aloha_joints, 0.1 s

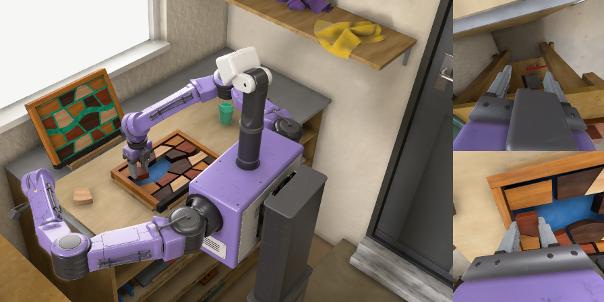R joints 101 20 70 89 -53 -88 -82, 506 -33 74, 0 0 -100, -10 -100 0, 40. L joints 96 63 76 93 -57 -98 -58, 529 349 76, 0 0 -100, -88 47 0, 70. Torso joints 756. Base. Camera -550 1020 1457, 42 -63 -65, -81 -59 5
[1.681, 1.091, 1.330, 1.629, -1.003, -1.718, -1.004, 0.74, 1.769, 0.344, 1.222, 1.559, -0.924, -1.540, -1.436, 0.43, 0.756, 0.000, 0.000, 0.000]

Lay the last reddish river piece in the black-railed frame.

[1.681, 1.091, 1.330, 1.629, -1.003, -1.718, -1.004, 0.74, 1.736, 0.338, 1.202, 1.553, -0.968, -1.497, -1.448, 0.40, 0.756, 0.000, 0.000, 0.000]
